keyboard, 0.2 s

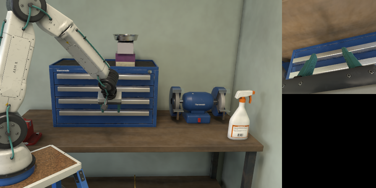R -145 425 1223, -3 82 57, -100 0 -6, 70. Camera 549, 1 27 96, 100 -2 0

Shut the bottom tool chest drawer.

esc
